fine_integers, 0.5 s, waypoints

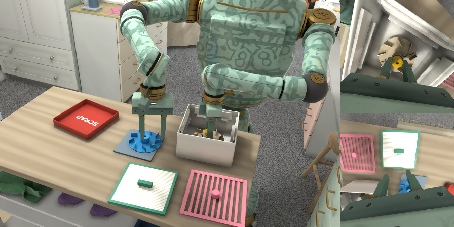R 618 -158 157, 13 4 -99, 34 -94 0, 47. L 418 -25 67, 0 0 -100, 94 33 0, 28. Base. Camera 1261 97 693, -79 -25 -56, -32 95 3
61772,-15789,15693,-30672,-5341,-2151,4653,41787,-2462,6702,-18162,-25599,64,2790,0,0,0

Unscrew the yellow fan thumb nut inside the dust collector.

61729,-15777,15707,-30673,-5342,-2159,4653,41729,-2431,6821,-20245,-24057,-62,3890,-5,13,-3
